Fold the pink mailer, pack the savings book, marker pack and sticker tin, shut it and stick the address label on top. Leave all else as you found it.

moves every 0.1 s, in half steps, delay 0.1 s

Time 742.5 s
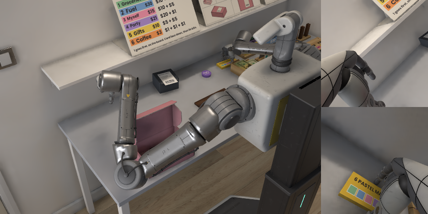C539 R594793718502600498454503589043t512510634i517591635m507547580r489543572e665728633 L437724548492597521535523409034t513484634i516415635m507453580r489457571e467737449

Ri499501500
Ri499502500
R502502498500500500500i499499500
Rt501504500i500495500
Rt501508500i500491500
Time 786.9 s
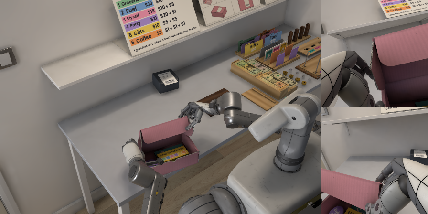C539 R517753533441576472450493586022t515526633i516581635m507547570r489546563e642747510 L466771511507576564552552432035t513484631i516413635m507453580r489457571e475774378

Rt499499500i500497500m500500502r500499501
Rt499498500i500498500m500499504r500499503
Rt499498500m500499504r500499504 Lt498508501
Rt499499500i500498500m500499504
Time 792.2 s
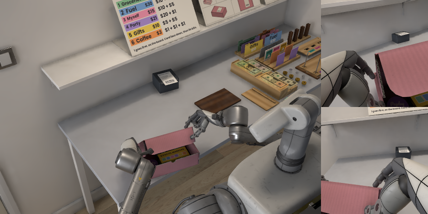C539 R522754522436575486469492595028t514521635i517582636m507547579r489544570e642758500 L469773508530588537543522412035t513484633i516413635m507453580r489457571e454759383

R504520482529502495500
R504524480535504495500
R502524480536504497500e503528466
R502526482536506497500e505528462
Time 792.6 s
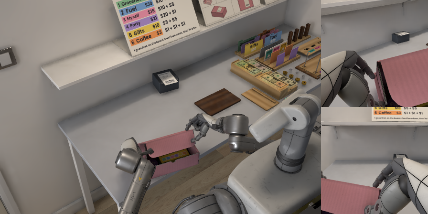C539 R523757519439579503471474592027t514521635i516582636m507547579r489544570e642763495 L469773508530588537543522412035t513484633i516413635m507453580r489457571e454759383

R501526486536506499500e506528458
R501526488536506501500e508530455
R501526490536506503500e510528455
R499526490536506503500e510526457 Lt498510501
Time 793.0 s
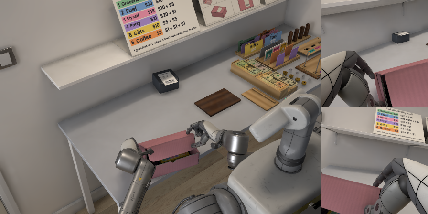C539 R524762517440575526475451583026t514522634i516581636m507547579r489544570e643768486 L469773508530588537543522412034t513483633i516413635m507453580r489457571e454759383

R499526492538506505500e510522459
R499526492537504507500
R499528492533504507500
R499528492522504502500i500499500
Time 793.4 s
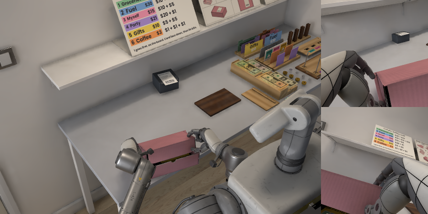C539 R524766516439563547480430568026t514522634i516581636m507547579r489544570e645772478 L469773508530588537543522412034t513483633i516413635m507453580r489457571e454759383

R499520492508504499500t500499500i500501500
R501510494489504491500
R500500496475504484500t500498500i500501500
R498496496470504481500t500498500i500501500
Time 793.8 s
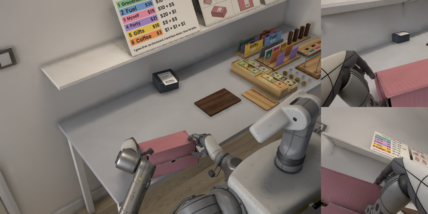C539 R525769515443565550480430569028t514521634i516583636m507547579r489544570e643774475 L469773508530588537543522412034t513483633i516413635m507453580r489457571e454759383

R499496494468504481500t499496500i500503500e464502515
R501498494468504481500t499495500i500503500
R499498494468504481500t499497500m500500501r500500501 Lt498511501
R499500494468504481500i500499499
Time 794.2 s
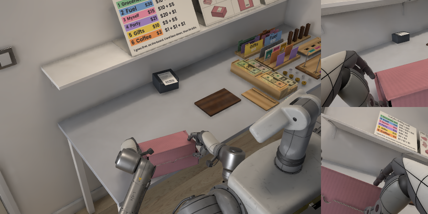C539 R525769513453582534474451583035t513517634i517588636m507547579r489544570e635775478 L469773508530588537543522412034t513483633i516413635m507453580r489457571e454759383

R501502494468502481500e456496518
R503508492467500483500i500496499
R503514492467500485500
R501520492473500489500i500494500
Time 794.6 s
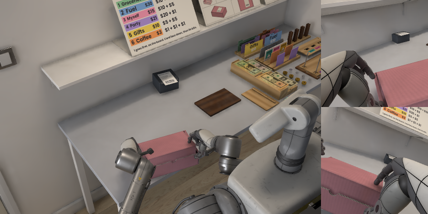C539 R526771510465593511470478593036t513516634i516589635m507547580r489544571e628774480 L469773508531588537543522412035t513484634i516413635m507453580r489457571e454759383

R501524494479500490500i500494500
R503526494487500493500 Lt498511500
R502522498492502497500i500496500
R500516498
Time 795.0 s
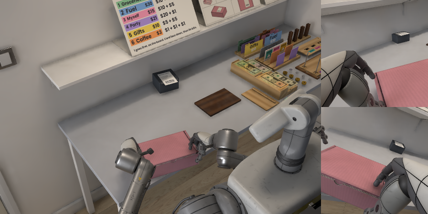C539 R526776509469595501469489594034t513516634i516585635m507547580r489544571e626775479 L469773508531588537543522412035t513484634i516413635m507453580r489457571e454759383

hold
hold
hold
R498504502514500503500i499498501e516500501
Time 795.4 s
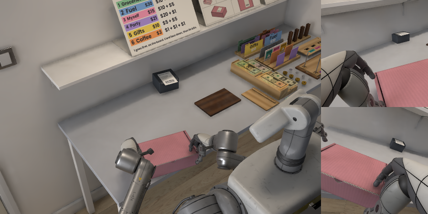C539 R526776509469595501470489595034t513516634i516585635m507547580r489544571e626775479 L469773508530588537543522412034t513483633i516413635m507453580r489457571e454759383

R498502502527500511500
R500498504535500513500
R500496504535500513500i500501500
R495500512529498511500i501502500
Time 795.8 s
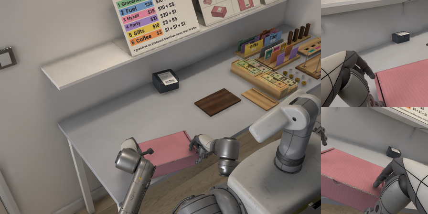C539 R526776510463591519471470591033t513516634i516583636m507547580r489544571e632776476 L469773508530588537543522412035t513484633i516413635m507453580r489457571e454759383

R490506521521498510500i501502499
R487506533511494507500e516486522
R486504539504488502500
R486502543500482500500
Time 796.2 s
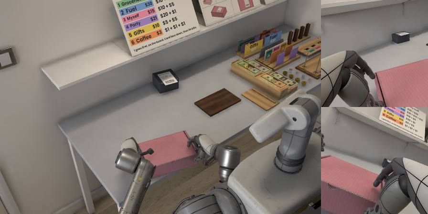C539 R524777515458586529470457585034t513516634i517585635m507547580r489544571e636773480 L469773508530588537543522412035t513484633i516413635m507453580r489457571e454759383

R486500543500480500500
R486500543500480502500
R484500539500478502500t501503499
R485500535500480502500
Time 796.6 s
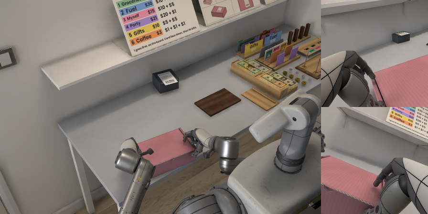C539 R521777523454586522459457581037t513514634i517585635m507547580r489544571e639768489 L469773508530588537543522412034t513483633i516413635m507453580r489457571e454759383

R487496529502482500500t501504499e512468539
R499478510t501505500e513474531
R511458493500496500500t500501500i500499500 L502520500t497514500i500498500
R510442497501496494500t500499500i500496500 L502494498t497515500e498500498
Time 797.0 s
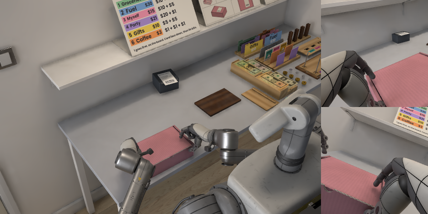C539 R519775527452586518451457576035t513516634i517585635m507547580r489544571e642762495 L469773508530588537542522412034t513483633i516413635m507453580r489457571e454759383

R505436513503494486500 L502466496502500502500t499507501i500502500
R503446528508492477500i500496500 L495452491503506506500t500496500i500505500
R507460537509490471500i500496500 L488454483501516512500t502488500
R510468541509488467500t500503500i500498500 L480470476498524520500t502489500i500505500
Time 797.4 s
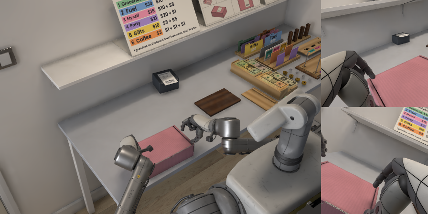C539 R521764531462590519442461572035t513513634i517581635m507547580r489544571e640751508 L468767507529589536539523411039t512489634i516415635m507453580r489457571e448753382

R510472539509488467500t501515499i501488498m500500498r500500498 L476478474498528524500t499501500i500502500
R506482525506494478500t500502500i499499500m499500500r500500501 L475484472498528526500t500494500i501510499m500500498r500500499
Rt500502501i499500501m500500501r500500501 L475484472498528526500t499503500i500501500m500501500r500500499
Rt500501501m500500501 L477486472498528526500t500498500i500501500r500500501
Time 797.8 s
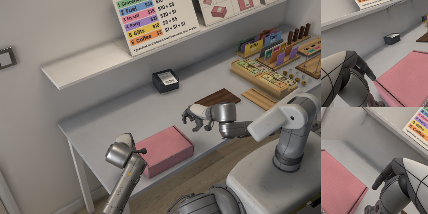C539 R523760538478595521432469566027t513519634i516576635m506547580r489544571e638741516 L462763501517594529514527405028t513482634i517422635m507453579r489457571e439741378

Rt501507499i501494499r500500499 L477484472498530524500t501497500m500500501r500500501
Rt502521496i503480495m500500497r500500497 L475486472498530524500t501489499i501510499m500500499r500500499
Rt500502500i500501500m500500501r500499500 L476486474498526524500t500499500i500499500m500499500r500500499
Rm500500501r500500501 L486490483499516516500t500499500i500499500
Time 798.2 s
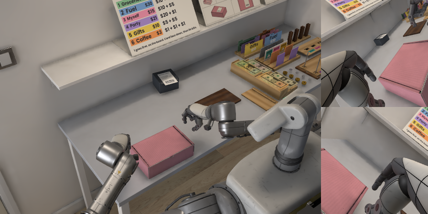C539 R523759538478595521432469566009t516532632i518565633m507547579r489544570e637741516 L456760496507596526491526404022t514477634i517425635m507453580r489457571e431728373

Li499494500m500500501r500500501
hold
Li500499500
hold
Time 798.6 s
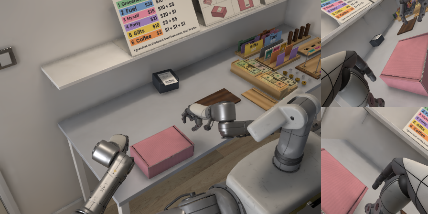C539 R523759538478595521432469566022t514524634i517577635m507547580r489544571e637741516 L455760495504597525486525404026t514478634i516420635m507453581r489457571e431726372

hold
L504498498t500501500
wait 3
B500502504
B500506516
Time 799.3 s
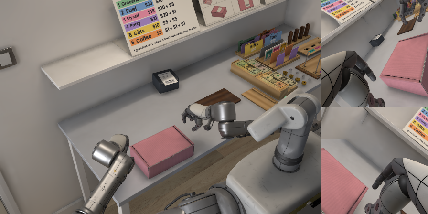C539 R522760538478595521432469566022t514524634i517577635m507547580r489544571e637741516 L455759494503597525486525404026t514479634i517420635m507453581r489457571e431726372

B499510526
L498500496 B499510526
B501506514
B507502504
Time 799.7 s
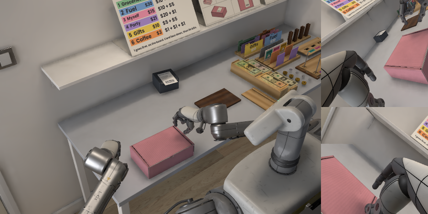C539 R509759531477595520427469562022t514524634i517577635m507547580r489544571e626741517 L445760483502597525492525404026t514479634i517420635m507453580r489457571e429726360

B517501500
B529501500
B539501500
B546502500
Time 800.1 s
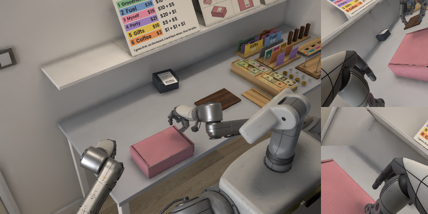C539 R505759538476595520428469562022t514524634i517577635m507547580r489544571e619741526 L441759491502597525492525404026t514479634i517420635m507453580r489457571e422727370

B549502500
B548502500
B544502500
B536502499
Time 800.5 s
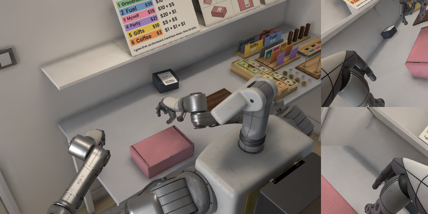C539 R492760555477595520428469562022t514524634i517577635m507547580r489544571e607741541 L427760507502597525492525403026t514479634i517420635m507453580r489457571e410726385

B526501500
B513500500
hold
hold
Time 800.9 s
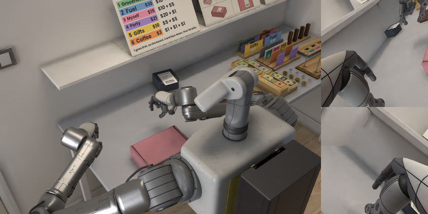C539 R486760562477595520428469562022t514524634i517577635m507547580r489544571e603741547 L422760514502597525492525403026t514479634i517420635m507453580r489457571e406726390

hold
hold
hold
hold
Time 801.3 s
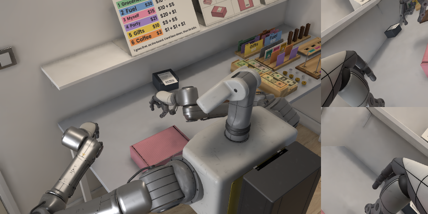C539 R487760561477595520428469562022t514524634i517577635m507547580r489544571e603741547 L422760514502597525492525403026t514479634i517420635m507453580r489457571e406726390

hold
hold
hold
hold
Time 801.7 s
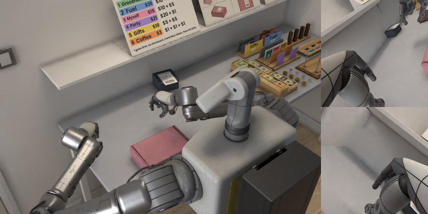C539 R487759561477595520428469562022t514524634i517577635m507547580r489544571e603741547 L422760514502597525492525404026t514479634i517420635m507453580r489457571e406726390

R515496538502508502500
R529494575504514502500
R538494592504518502500
R536494594506518505500
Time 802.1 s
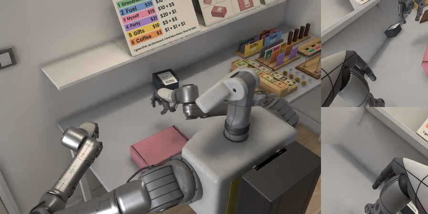C539 R491759574477595523433467567022t514524634i517577635m507547580r489544571e607739547 L422760514502597525492525404026t514479634i517420635m507453580r489457571e406726390

R536494592506518505500e520486504
R536494592506518505500e516484505
R534494591506518505500e510488505
R534496591506518503500e506492505
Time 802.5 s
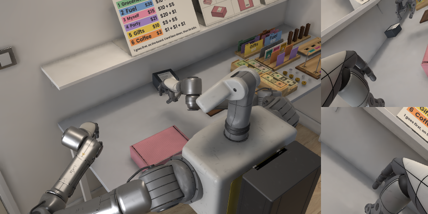C539 R498758594478593529443463574022t514524634i517577635m507547580r489544571e611736548 L422760514502597525492525404026t514479634i517420635m507453580r489457571e406726390

R534494591506518503500e500492504
R534492591506518505500e498494504
R534494589506520505500e493494505
R536494590506520505500
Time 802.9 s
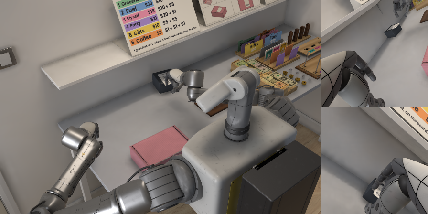C539 R504757611480592534453460579022t514524634i517577635m507547580r489544571e611734549 L422760514502597525492525404026t514479634i517420635m507453580r489457571e406727390

R534492591506518503500
R530494585506516503500
R519494552504510502500
R508498517
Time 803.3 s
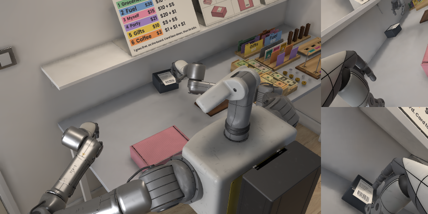C539 R511756630482590539464457583022t514524634i517577636m507547580r489544571e609733550 L422760514502597525492525403026t514479634i517420635m507453580r489457571e406727390

R502496498502502500500
R500498496
hold
hold
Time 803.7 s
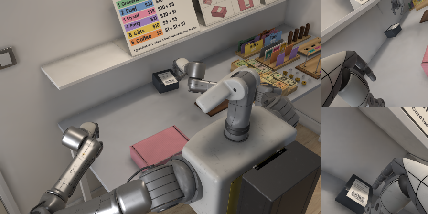C539 R512756631483590540465457583022t514524634i517577636m507547580r489544571e609734550 L422760514502597525492525404026t514479634i517420635m507453580r489457571e406727390

hold
R495518510514500505500
R490538521527500513500
R490554525533500515500
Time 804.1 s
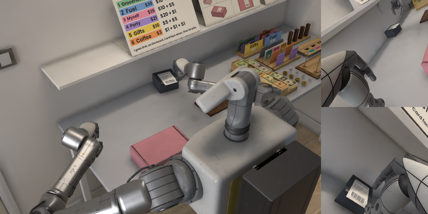C539 R511759633481587545466451580022t514524634i517577636m507547580r489544571e607739547 L422760514502597525492525404026t514479634i517420635m507453580r489457571e406727390

R488552525535500515500
R488550525531498513500
R488548523523498510500e449550465
R488542523
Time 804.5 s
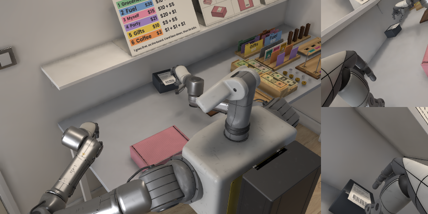C539 R507769640472572564471431566022t514524634i516577636m507547580r489544571e599752539 L422760514502597525492525403026t514479634i517420635m507453580r489457571e406726390

R490534525506500503500
R490528525
R490526523
R495514514
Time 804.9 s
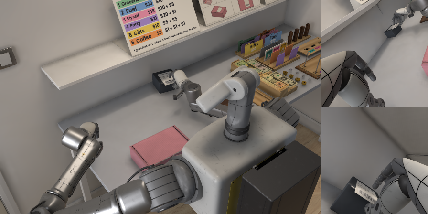C539 R505776645472570565472429564022t514524634i516577636m507547580r489544571e590754537 L422760514502597525492525403026t514479634i517420635m507453580r489457571e406727390

hold
hold
hold
hold
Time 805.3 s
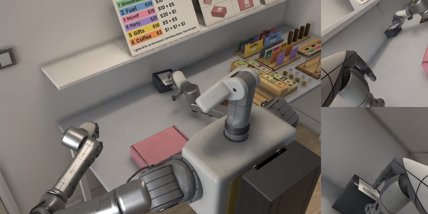C539 R504777646472570565472429564022t514524634i516577636m507547580r489544571e589754537 L422760514502597525492525403026t514479634i517420635m507453580r489457571e406726390

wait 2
R502496500
hold
R502496498
hold
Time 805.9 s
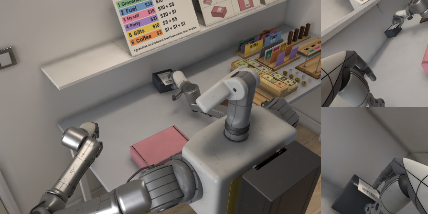C539 R504777647472570565472429564022t514524634i516577636m507547580r489544571e589754538 L422760514502597525492525404026t514479634i517420635m507453580r489457571e406726390

hold
Rt501505500i500496500
Rt501506500i500495500
Rt501506500i500495500
Rt501505500i500495500
Rt501504500i500495500
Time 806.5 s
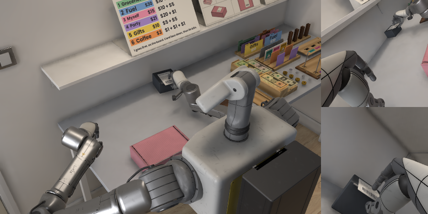C539 R504777647472570565472429564013t515531634i517572636m507547580r489544571e589754538 L422760514502597525492525404026t514479634i517420635m507453580r489457571e406726390

Rt501504500i500495500
Rt501504500i500494500
Rt500504500i500494500
Rt501504500i501494500
